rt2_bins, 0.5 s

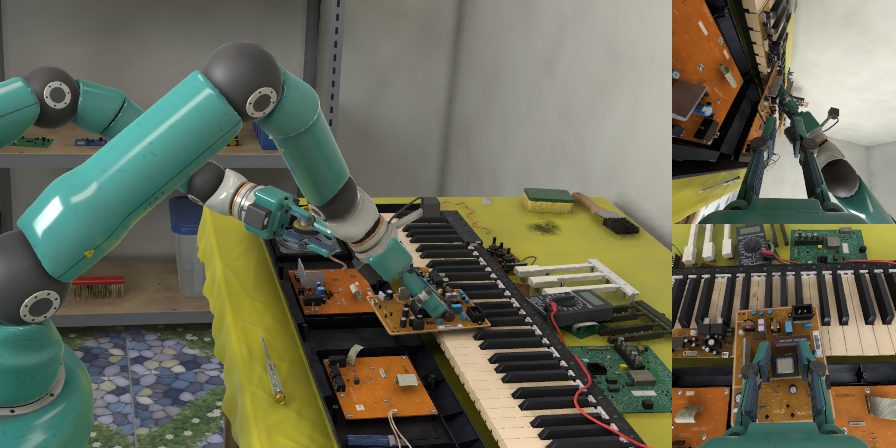R 595 -449 856, 50 -48 -73, -69 -72 0, 34. L 595 -260 898, 11 -98 -19, 14 -17 97, 19. Camera -640 -1065 1502, 78 50 -36, 56 -83 6

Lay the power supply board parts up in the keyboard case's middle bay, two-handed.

0 129 139 141 159 160 114 255 128 128 128 128 128 128 204
